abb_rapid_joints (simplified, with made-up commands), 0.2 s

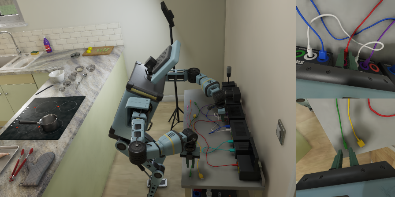R joints 108 89 -85 125 81 -91 131, 365 -457 73, -2 -13 -99, 100 -9 0, 20. L joints 116 7 -96 69 83 -79 63, 598 9 49, 14 0 -99, 0 100 0, 11. Torso joints 395. Base. Camera 412 -1521 1239, -19 83 -53, 98 14 -13
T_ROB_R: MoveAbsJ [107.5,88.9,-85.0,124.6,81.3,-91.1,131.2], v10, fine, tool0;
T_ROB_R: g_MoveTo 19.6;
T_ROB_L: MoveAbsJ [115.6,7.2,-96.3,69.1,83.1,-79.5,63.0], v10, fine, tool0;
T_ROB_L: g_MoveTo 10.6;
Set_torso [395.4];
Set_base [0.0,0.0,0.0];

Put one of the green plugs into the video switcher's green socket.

T_ROB_R: MoveAbsJ [104.5,89.3,-86.8,124.1,78.0,-87.2,130.1], v150, fine, tool0;
T_ROB_L: MoveAbsJ [115.4,6.5,-96.2,67.2,83.1,-79.4,61.8], v40, fine, tool0;
T_ROB_L: g_MoveTo 0.0;
Set_base [-0.2,0.0,0.0];
